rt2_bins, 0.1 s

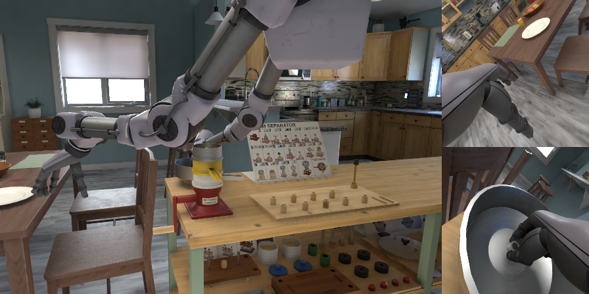R 451 -644 826, 0 0 -100, 50 -87 0, 18, tips 15 29 125, 22 62 127, 5 63 125, -11 40 66, -27 37 59. L 641 -27 946, 0 0 -100, -100 0 0, 96, tips 15 12 123, 26 -105 124, 5 -106 125, -16 -106 122, -40 -102 103. Base. Camera 26 686 1241, 22 -96 -19, -97 -23 0

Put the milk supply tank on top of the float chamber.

0 128 128 128 128 128 128 247 128 132 128 128 125 128 128 128 128 128 128 128 128 128 128 128 128 128 128 128 128 0 128 128 128 128 128 128 128 128 128 128 128 128 128 128 128 128 128 128
